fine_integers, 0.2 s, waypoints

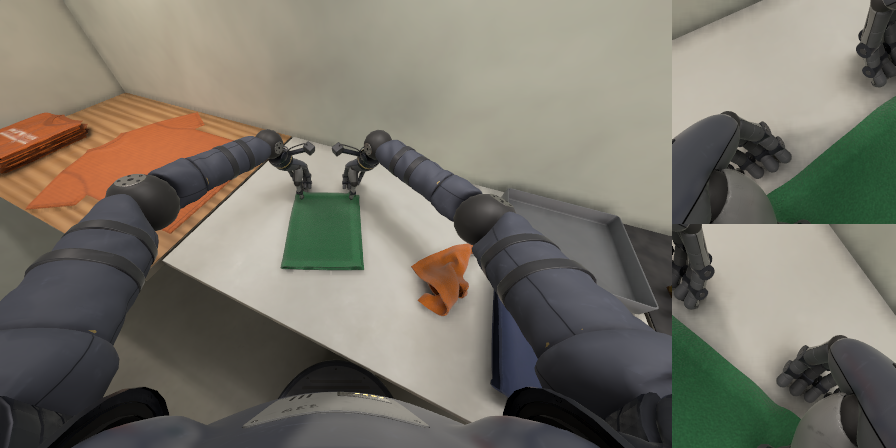R 697 -44 30, -25 15 -96, 95 20 -22, 53, tips 14 13 124, 21 81 125, 4 81 125, -13 82 122, -28 84 110. L 700 108 30, -26 -16 -95, -95 21 22, 53, tips 15 -13 124, 21 -81 126, 4 -81 125, -13 -82 122, -28 -84 110. Base. Head 0 52. Camera 126 0 566, 62 0 -78, 0 -100 0
69730,-4377,3047,-18156,-21935,631,5350,1450,1270,12449,2108,8132,12534,381,8108,12529,-1254,8153,12154,-2786,8358,10959,69972,10811,2995,18048,-21893,-630,5346,1458,-1281,12435,2099,-8127,12552,417,-8126,12542,-1287,-8204,12181,-2775,-8378,10956,0,0,0,0,9007

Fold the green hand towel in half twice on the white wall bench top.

69699,-4389,3921,-17792,-22282,668,4784,1550,1920,12399,2108,7832,12534,381,7958,12529,-1254,7953,12154,-2786,8158,10959,68514,9899,4160,17139,-22892,-597,4777,1558,-1931,12385,2099,-7827,12502,417,-7976,12492,-1287,-7954,12181,-2775,-8128,10956,2,0,-4,-8,9006
